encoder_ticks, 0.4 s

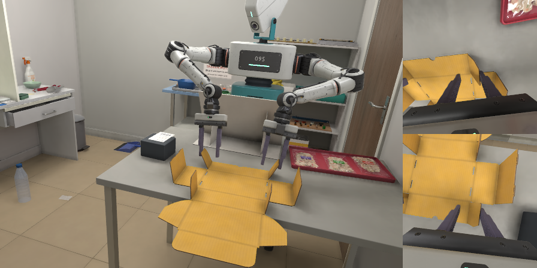R joints 97 28 -120 93 79 -51 -110, 555 -125 58, 31 9 -95, 2 -100 -9, 59. L joints 85 33 -103 94 69 -63 -110, 551 129 59, 31 -8 -95, -2 100 -9, 56. Torso joints 388. Base. Camera 1628 119 531, -91 -24 -33, -28 96 6
3155,2372,677,3102,2948,1471,796,59,3014,2428,877,3122,2829,1334,798,56,388,0,0,2048

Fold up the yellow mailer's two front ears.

3138,2380,709,3096,3004,1546,735,32,2991,2431,919,3114,2879,1404,747,32,386,0,0,2048
